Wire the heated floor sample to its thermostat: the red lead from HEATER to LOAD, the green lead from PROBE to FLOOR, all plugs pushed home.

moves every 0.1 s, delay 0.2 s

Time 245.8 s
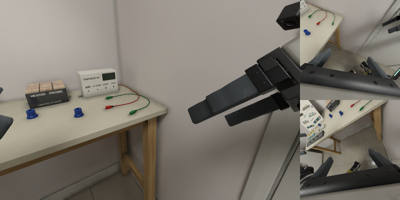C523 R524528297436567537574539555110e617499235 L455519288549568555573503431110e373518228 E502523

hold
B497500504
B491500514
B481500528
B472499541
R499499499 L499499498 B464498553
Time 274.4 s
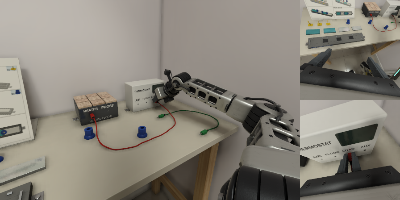C520 R506564423456560567584500555012e575545332 L423520227485568572598503518110e423519125 E448520

hold
hold
R500500500
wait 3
R500500500500500500524
hold
hold
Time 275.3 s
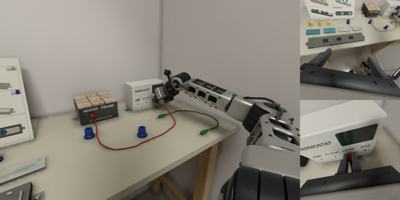C520 R506564423456560567583500555012e575545332 L423520227485568572598503518110e423519126 E448520

hold
R501500499
R503494494500499500500
R507487487500498499500
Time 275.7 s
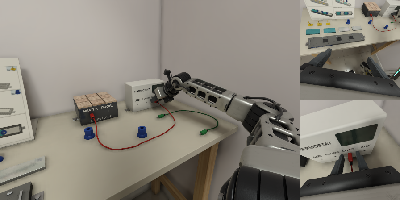C520 R506564423456560567584500555036e575545332 L423520227485568572598503518110e423519126 E448520

R508487486499493497500
R506491489498486494500
R505494491498482493500
R505495491498482493500
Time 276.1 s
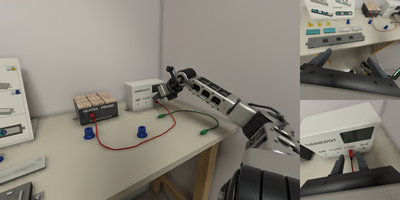C520 R509560419453562562579498561036e576551331 L423520227485568572598503518110e423519126 E448520

R504496490498482494500
R504497489498481494500
R504500488498481494500
R503501488498482495500
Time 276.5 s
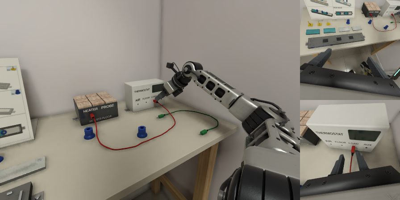C520 R511557414444569546559493581036e576548332 L423520227485568572598503518110e423519126 E448520

R502502489498482495500
R502501489498481496500
R501502488498481497500
R500502488498481497500
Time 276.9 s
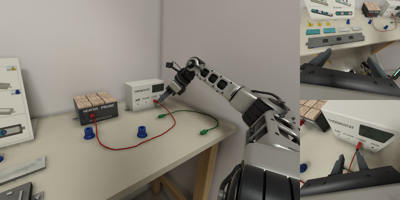C520 R512558409440575528533492594036e575542332 L423520227485568572598503518110e423519126 E448520

R499503489498480497500
R499502489498480498500
R499502489498481499500
R500501489498481500500
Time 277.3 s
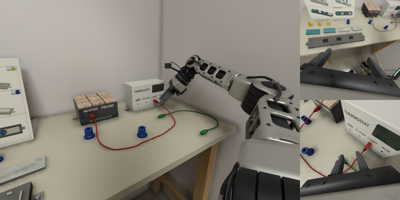C520 R512559404438578507504494600036e572531334 L423520227485568572598503518110e423519126 E448520

R503501490498481500500
R506502491498481500500
R507502493498482500500
R506501494497483501500
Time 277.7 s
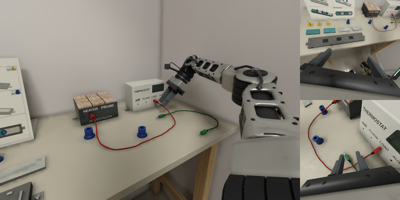C520 R513560400439578487476497597036e564524337 L423520227485568572598503518110e423519126 E448520

R504501496498487501500
R503501497499491500500
hold
hold
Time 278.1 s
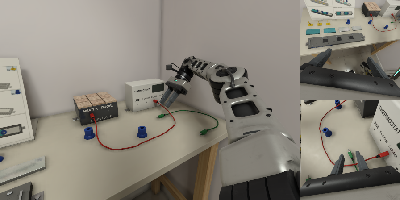C520 R515560398443577472455499589036e552524341 L423520227485568572598503518110e423519126 E448520

R500501500500500500500
hold
hold
R498507499
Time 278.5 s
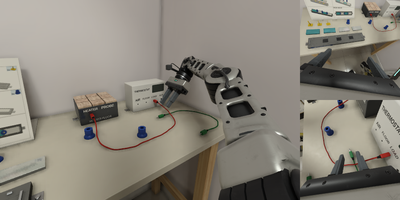C520 R515560397443577470453500588036e549524342 L423520227485568572598503518110e423519126 E448520

R494516497
R493523496499501500500
R493525496
R495520498
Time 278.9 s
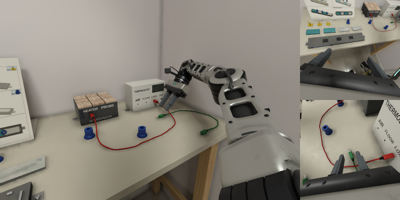C520 R514565396443577470453500588036e552525341 L423520227485568572598503518110e423519126 E448520

R498513499500500500464
R499507500
hold
hold
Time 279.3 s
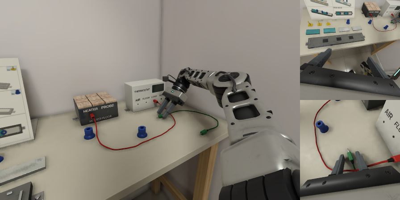C520 R512573395443577470453501588018e555527341 L423520227485568572598503518110e423519126 E448520

hold
R499493501501503499500
R497485502501508498500
R495484503501516496500
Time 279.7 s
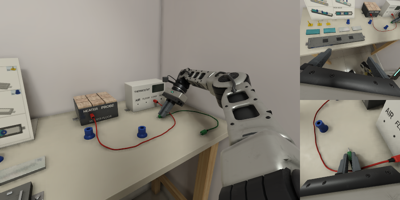C520 R512573396443577470454501589012e555527341 L423520227485568572598503518110e423519126 E448520

R492489504501525495500e533505487
R489495505501530496500
R488499507501531497500
R488501508501531497500
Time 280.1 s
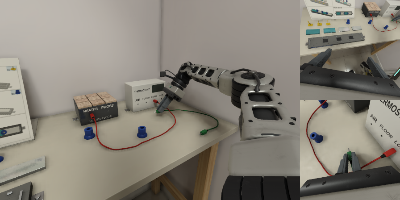C520 R509567397442581488481501598012e564526337 L423520227485568572598503517110e423519126 E448520

R488500509501531498500
R490498511501531500500
R493498513501532501500
R495496514501532502500
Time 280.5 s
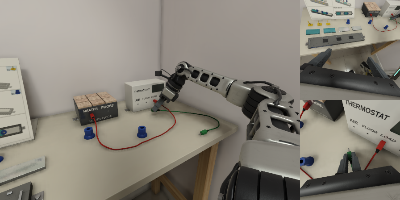C520 R504567401446582516527499596012e573534333 L423520227485568572598503518110e423519126 E448520

R496495514502531503500
R497495513503529504500
R498495512503527505500
R497497512502519504500
